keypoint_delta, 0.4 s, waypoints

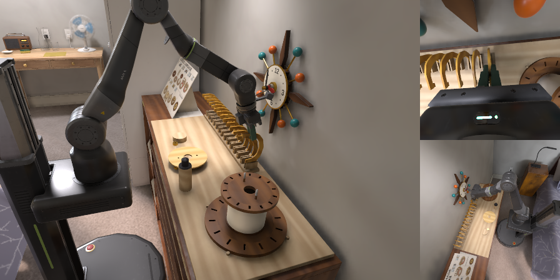R 181 478 878, 28 96 9, 30 0 -95, 5. Base. Camera 655, 2 49 87, 100 -4 0

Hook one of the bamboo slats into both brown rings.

R469400419515499463494499471 B500500500
